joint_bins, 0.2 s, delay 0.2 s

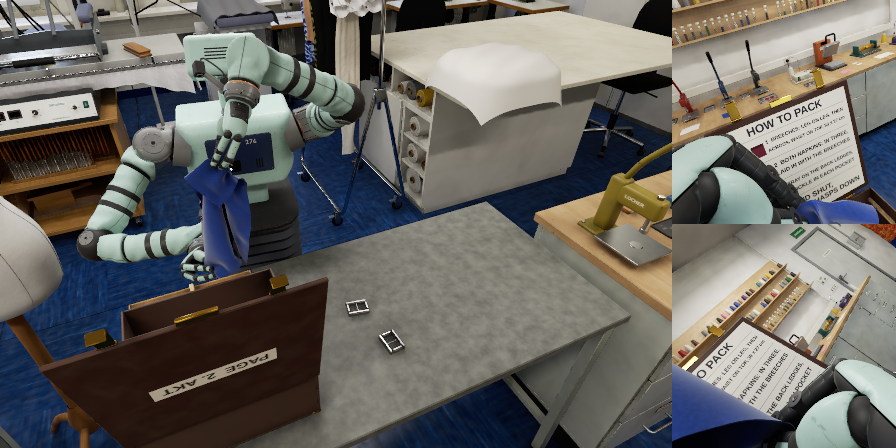R joints 49 45 -56 122 115 92 -25, 548 -112 310, 78 57 24, 59 -81 -1, 0, tips 11 34 105, 18 38 104, 3 39 105. L joints 120 36 -55 70 112 -101 112, 543 -53 557, 6 -50 -86, -99 -11 0, 0, tips 11 -31 106, 18 -42 105, 4 -41 106. Torso joints 258. Base. Camera 1261 -24 935, -77 20 -61, 27 96 -2

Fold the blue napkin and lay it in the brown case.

128 128 128 128 128 128 128 0 128 128 128 128 128 128 128 128 128 128 128 128 128 128 128 128 0 128 128 128 128 128 128 128 128 128 128 128 128 128
